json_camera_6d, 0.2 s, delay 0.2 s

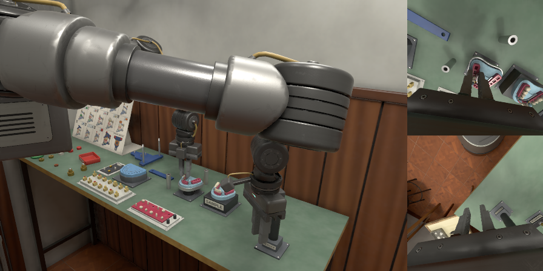R 131 229 701, -3 94 34, -31 -33 89, 23. L -69 141 1116, -3 94 34, 93 15 -33, 13. Base. Camera 587, 2 -94 -34
{"right": {"position": [0.131, 0.229, 0.701], "rotation": [-0.951, 0.083, -0.299, -0.310, -0.334, 0.890], "gripper": 0.023}, "left": {"position": [-0.069, 0.141, 1.116], "rotation": [0.361, -0.306, 0.881, 0.932, 0.146, -0.331], "gripper": 0.013}, "base": [0.000, 0.000, 0.000]}

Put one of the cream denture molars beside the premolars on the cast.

{"right": {"position": [0.131, 0.229, 0.701], "rotation": [-0.951, 0.083, -0.299, -0.310, -0.334, 0.890], "gripper": 0.023}, "left": {"position": [-0.073, 0.124, 1.107], "rotation": [0.324, -0.312, 0.893, 0.946, 0.133, -0.296], "gripper": 0.018}, "base": [0.000, 0.000, -0.001]}
